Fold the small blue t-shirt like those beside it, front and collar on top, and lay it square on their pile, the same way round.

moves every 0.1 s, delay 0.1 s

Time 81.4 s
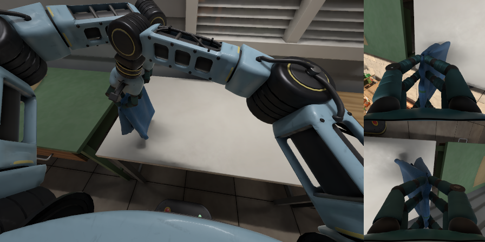C552 R449573326457590512411456510001t518496630i519514631m481512631r481494630e543537292 L452574359457590509589544490001t518505630i519488632m481489631r481508630e420524302 E508552

B507491496
B512484493
B517478490
B523472487
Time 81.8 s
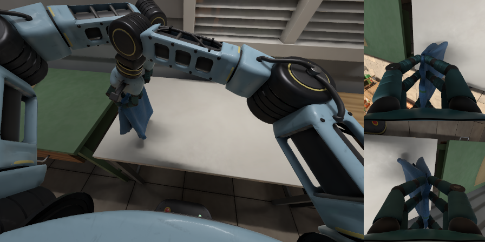C552 R450573327458590512411456510001t518496630i519514631m481512631r481494631e545537292 L453574359457590509589544490001t518505630i519488632m481489631r481508630e422524303 E508552

B527466484
B530461482
B533457481
B537454479
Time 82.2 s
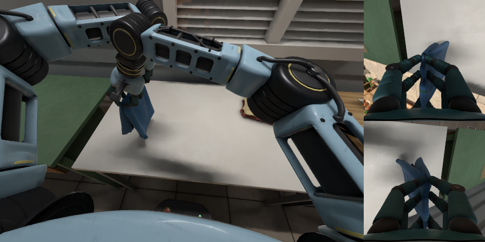C552 R449574327457590512411456510001t518496630i519514631m481512631r481494631e544537292 L453574359457590509589544490001t518505630i519488632m481489631r481508630e421524302 E508552

B539450477
B541447476
B542445476
B543445475
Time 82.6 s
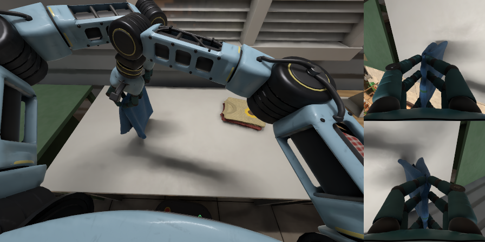C552 R449573327457590512411456510001t518496630i519514631m481512631r481494631e544537292 L453574359457590509589544490001t519505630i519488632m481489631r481508630e421524302 E508552

B543444475
B543445475
B542446476
B540449476
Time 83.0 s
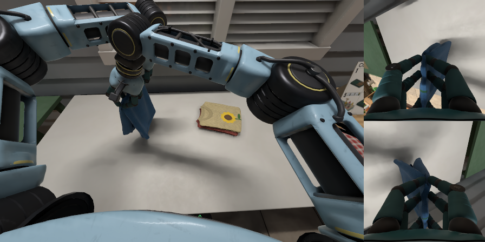C552 R449573326457590512411456510001t518496630i519514631m481512631r481494631e543537291 L453574359457590509589544490001t519505630i519488632m481489631r481508630e420524302 E508552

B538451478
B535455479
B532459481
B528464484
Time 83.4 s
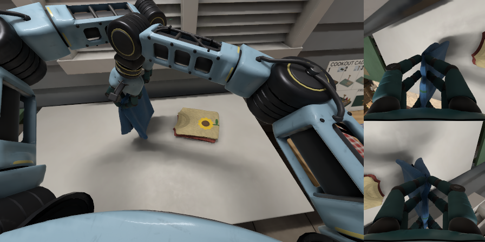C552 R449573326457590512411456510001t518496630i519514631m481512631r481494631e542537291 L452574358457590509589544490001t519505630i519488632m481489631r481508630e419524301 E508552

B524470487
R499499498 B520476489
B515481491
B510487494
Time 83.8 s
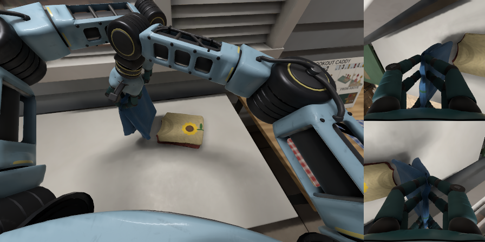C552 R449573326457589512411456510001t518496630i519514631m481512631r481494631e542537291 L452574358457590509589544490001t519505630i519488632m481489631r481508630e419524301 E508552

B505494497
hold
hold
hold
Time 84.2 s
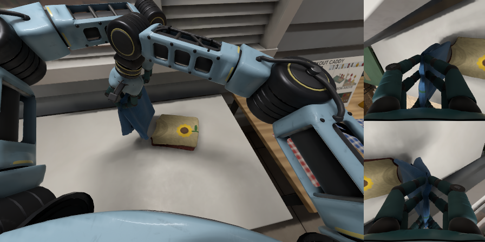C552 R449573326457589512411456510001t518496630i519514631m481512631r481494631e542537291 L452574358457590509589544490001t519505630i519488632m481489631r481508630e419524301 E508552

hold
hold
hold
hold
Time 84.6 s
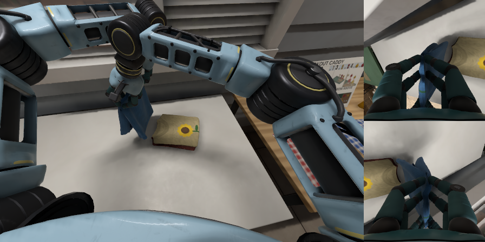C552 R449573326457590512411456510001t518496630i519514631m481512631r481494631e543537292 L453574359457590509589544490001t519505630i519488632m481489631r481508630e420524302 E508552

hold
hold
hold
hold
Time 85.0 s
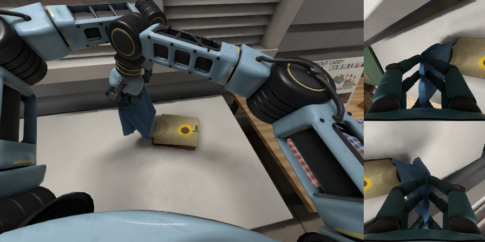C552 R449573326457590512411456510001t518496630i519514631m481512631r481494631e543537292 L452574359457590509589544490001t519505630i519488632m481489631r481508630e420524302 E508552

hold
hold
hold
hold
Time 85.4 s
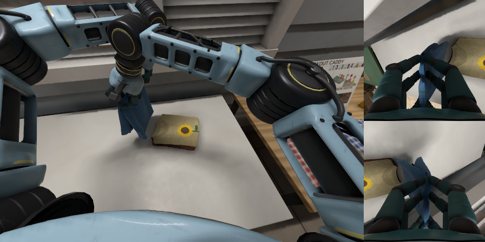C552 R449573326457590512411456510001t518496630i519514631m481512631r481494631e543537292 L452574359457590509589544490001t519505630i519488632m481489631r481508630e420524302 E508552

hold
hold
hold
hold
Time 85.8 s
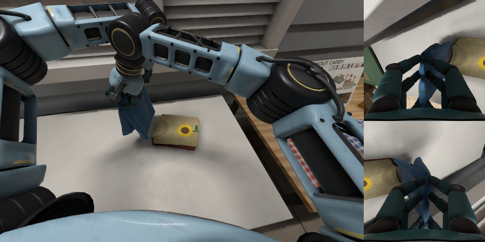C552 R449573326457590512411456510001t518496630i519514631m481512631r481494631e543537292 L452574359457590509589544490001t519505630i519488632m481489631r481508630e420524302 E508552

hold
hold
hold
hold
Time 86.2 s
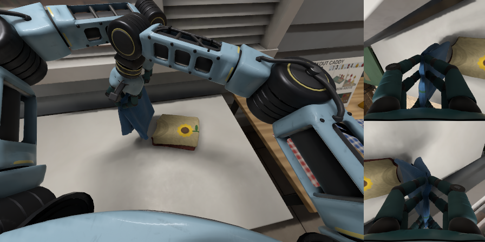C552 R449573326457590512411456510001t518496630i519514631m481512631r481494631e543537292 L452574359457590509589544490001t519505630i519488632m481489631r481508630e420524302 E508552

hold
hold
hold
hold
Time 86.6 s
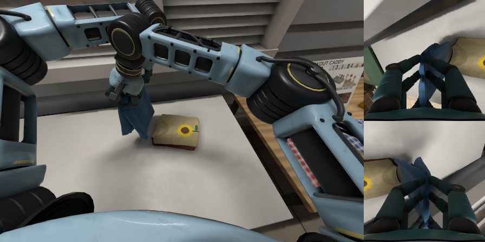C552 R449573326457590512411456510001t518496630i519514631m481512631r481494631e543537292 L452574359457590509589544490001t519505630i519488632m481489631r481508630e420524302 E508552

hold
R501501499 L501501499
R501504499 L501504499
R502507499 L501507499
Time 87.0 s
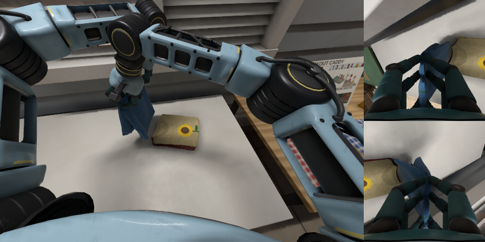C552 R449574326457590512411456510001t518496630i519514631m481512631r481494631e543537292 L453574359457590509589544490001t519505630i519488632m481489631r481508630e420524302 E508552

R502510499 L502510498
R503513499 L502512498
R504515499 L503515499
R505517499 L504517499
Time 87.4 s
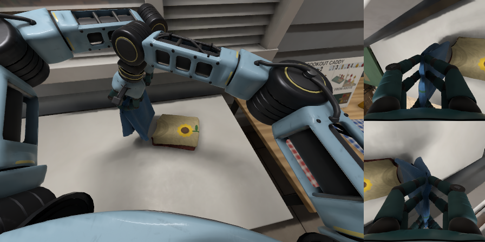C552 R449577327457589512411456510001t518496630i519514631m481512631r481494631e543539292 L453577359457590509589544490001t519505630i519488632m481489631r481508630e420525302 E508552

R507518499 L507519500
R512519499501500500500 L512519499501500500500
R518519499 L517518499
R522516498 L522515499502500499500
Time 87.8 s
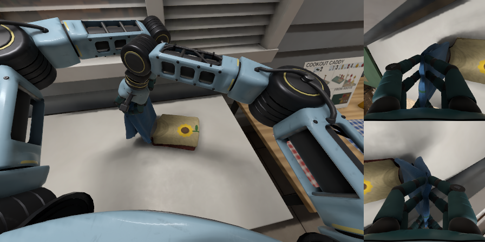C552 R452583327457589513411456510001t518496630i519514631m481512631r481494631e546542293 L455584359457590509589544490001t519505630i519488632m481489631r481508630e421528304 E508552

R525511498501501499500 L524511499502501499500
R526508498e524499501 L526508498
R527506497501501498500e525498500 L527506497501501499500
R528506497 L527506496501501498500
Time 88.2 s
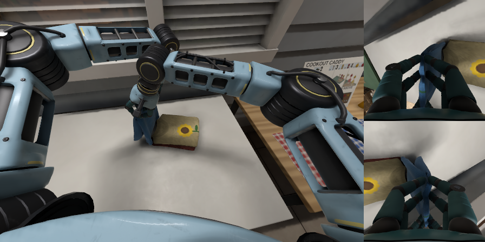C552 R459587327458590514411456510001t518496630i519514631m481512631r481494631e554543294 L462588359457590511590544490001t519505630i519488632m481489631r481508630e425529306 E508552

R527506496501501499500 L527506496
R526508496501501499500 L526508496
R524511496 L525510496501501499500
R524513497501500499500 L523513496502501499500
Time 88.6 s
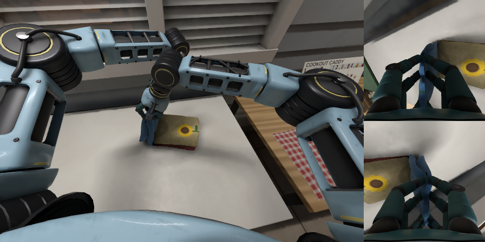C552 R467590326459590516410457510001t518496630i519514631m481512631r481494631e562543294 L471590358459590512590542490001t519505630i519488632m481489631r481508631e431531307 E508552

R523515496501500499500 L522515497
R522517496 L522517497
R521518496501501499500 L521518496501501499500
R521519497 L521518496
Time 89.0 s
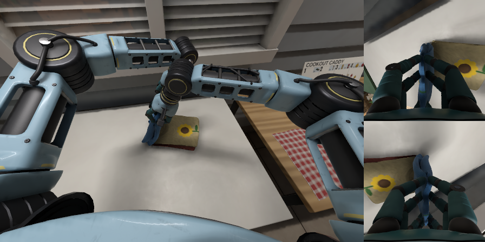C552 R475595325459590517410458509001t518496630i519514631m481512631r481494631e569546293 L478595358460590513590542490001t519505630i519488632m481489631r481508631e436533308 E508552

R521519497501501498500e518506496 L521519496502501499500
R520519496e516504496 L521519496
R520518496 L520518497502500499500
R520518496501501499500 L520518496
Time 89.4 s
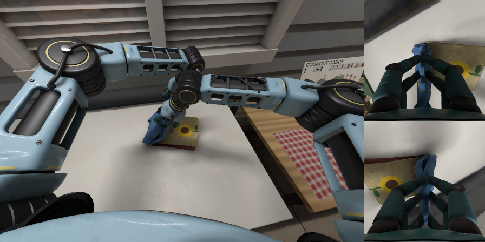C552 R481601325461590518409459510001t518496630i519514631m481512631r481494631e575548292 L485602357460591515591541490001t519505630i519488632m481489631r481508631e442536309 E508552

R521518497502501499500 L520517497502501498500
R519517497 L519517497
R519516497501501499500 L518516497
R516515497501501499500 L516515497501501499500
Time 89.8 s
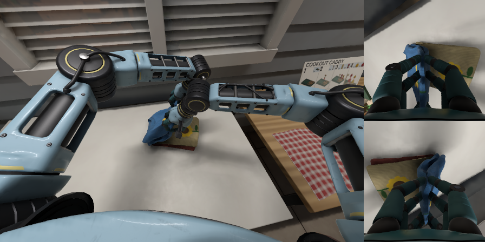C552 R488607324462590520409459510001t518496630i519514631m481512631r481494631e581550290 L491607356461591516591540491001t519505630i519488632m481489631r481508631e447540310 E508552

R514513497 L514514497501501499500
R512511497501501499500 L512511497502501499500
R510509497 L510509497
R508507498 L507507498
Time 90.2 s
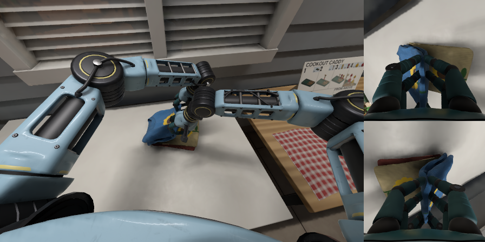C552 R492612323463590521409460510001t518496630i519514631m481512631r481494631e585551288 L496612356462591518591540490001t519505630i519488632m481489631r481508631e451543309 E508552

R505505498501500499500 L505505499
R503503499 L503503499
hold
hold
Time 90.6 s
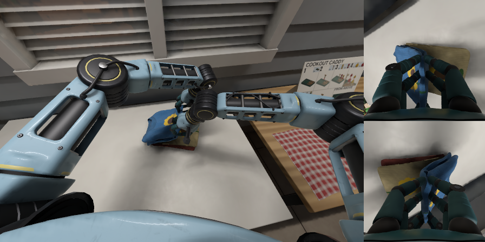C552 R494613323463590522409461509001t518496630i519514631m481512631r481494631e586552288 L498614356463591518591540490001t519505630i519488632m481489631r481508631e453544309 E508552

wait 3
R499500499 L498499499
R498500499
hold
hold
L499500499
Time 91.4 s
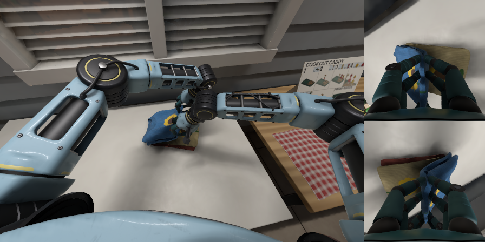C552 R494614323463591522409461509001t518496630i519514631m481512631r481494631e586552288 L497614356463591518591539490001t519505630i519488632m481489631r481508631e453544309 E508552

hold
R500499499
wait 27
R501501499 L501501499
R503503499 L503503499
R507507499 L507506499
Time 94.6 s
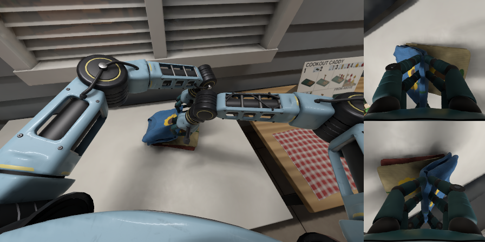C552 R494614323463591522409461509001t518496630i519514631m481512631r481494631e586552288 L497614356463591518591539490001t519505630i519488632m481489631r481508631e453544309 E508552

R510509499 L510509499
R513512499 L513512499
R515514499 L515514499
R516515499 L516515499
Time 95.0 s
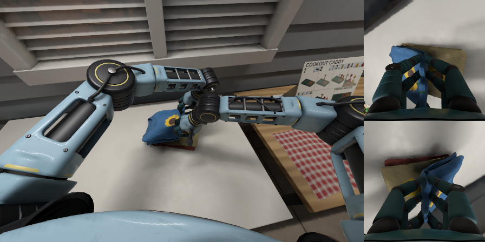C552 R497617323463590522409461509001t518496630i519514631m481512631r481494631e588554287 L501617356462591518591540490001t519505630i519488632m481489631r481508631e456547309 E508552

R517515498 L516515498
R517515498e511504493 L517514498
R517514498 L517514498
R517514498 L517514498
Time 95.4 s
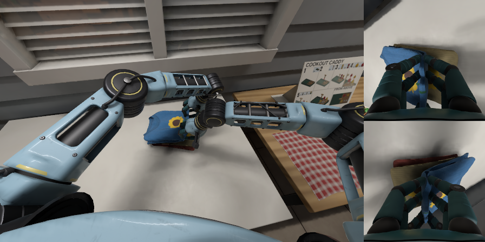C552 R503622323463590522409461509001t518496630i519514631m481512631r481494631e592556284 L506622356462591518591540490001t519505630i519488632m481489631r481508631e463551307 E508552

R518514498 L517514498501500499500
R518514498500501499500 L517514497501500498500
R518513498 L517513498
R517512497500500498500 L516512498
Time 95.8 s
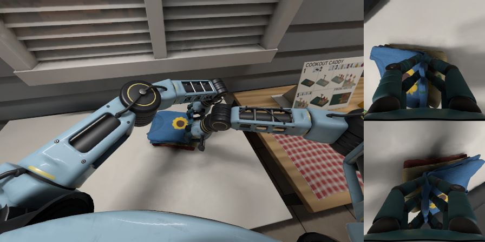C552 R509627323463591522409461510001t518496630i519514631m481512631r481494631e596558282 L512627355463591518592539491001t519505630i519488632m481489631r481508631e470556304 E508552

R515511497 L516510498500501499500
R512508497 L514507497e523519481
R509506498 L509505497e515519486
L503504498e508514492
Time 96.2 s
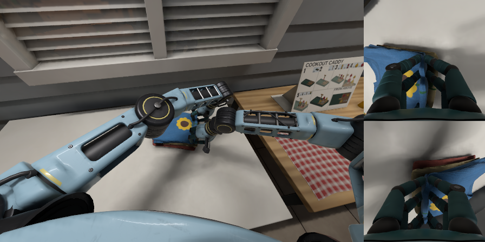C552 R513630323464591522408462509001t518496630i519514631m481512631r481494631e599559279 L517630355464592518592538490001t519505630i519488632m481489631r481508631e478562299 E508552

L499503499
hold
hold
hold
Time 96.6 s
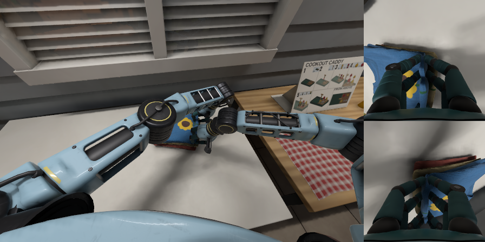C552 R515630323464591522408462509002t518496630i519514631m481512631r481494631e600559279 L518631355464592518592538490001t519506630i519488632m481489631r481508631e480565297 E508552

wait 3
R499500500t501522486i500465478m500464476r500532477 L499500499t500478487i500537476m500535477r500467477
R499499500t501500500i500486496m500485495r500510496 L499499499t500500501i500515494m500514495r500489495
R499498500t501461506i500527505m500528505r500467506 L499498499500500499500t500538506i500472505m500471505r500532506
R499497499500500499500t501445503i500551501m500549501r500442501 L498497499500499498500t500552503i500448500m500449501r500553501
R499496499500500498500t500445499i500558497m500557497r500437496 L498496499t500556497i500441497m500442497r500559497
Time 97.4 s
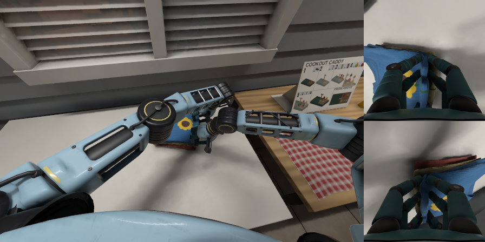C552 R514630323464591522408462509019t518485634i519520634m481519634r481483635e600559279 L518630355464592518592538490025t519522636i519482634m481482634r481515633e480565297 E508552

R500498499499500497500t500452491i500538494m500539494r500459493 L498496500500500497500t500533494i500461495r500555488
R500495500500500497500t500482494i500516495m500518495r500483495 L499494499500500497500i500484495m500482495r500523494
R500493499500500496500t500496498i500503499m500505498r500497499 L499493498500500496500t499503499r500504499
R500492499500500496500 L500491498500500496500
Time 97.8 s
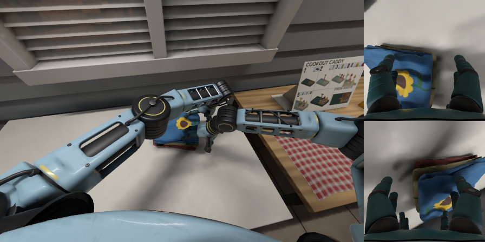C552 R515629322467592521407464510112t518431629i519566631m481566631r481433631e599558279 L518629355467593518593535490112t519566631i519434631m481433631r481573628e477563299 E508552

R501490499500500495500 L500490498499500496500r500494502
R501489499499500495500t500501501e495488505 L501489498499500495500m500501501r500497501
R502487499499500494500 L501487499499500494500
R502484499499500494500 L501484498499500493500
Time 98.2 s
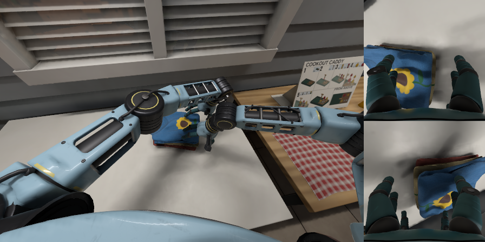C552 R516626322472594521405469510112t518433631i519566631m481566631r481434631e598555280 L519626355471594517595531490112t518566631i519434631m481434631r481566631e473561302 E508552

R501481499499500493500 L500480499499500493500
R501480498499500494500 L495475499498500493500
R501480497498500495500 L490471500497500494500
R501480496497500496500 L484466500496500494500
